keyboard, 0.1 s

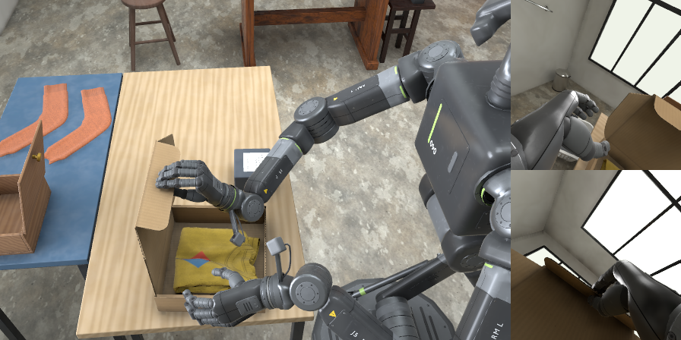R -201 774 686, -99 -13 -10, 15 -98 -11, 0, tips 16 40 124, 19 53 126, 5 52 125, -12 51 121, -27 49 109. L -103 841 485, -64 46 61, 69 0 73, 56, tips 15 -11 124, 21 -83 125, 4 -82 125, -13 -83 122, -28 -85 109. Base. Camera 1088, 0 73 69, 100 0 0

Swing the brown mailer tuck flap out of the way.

R> d1 r1
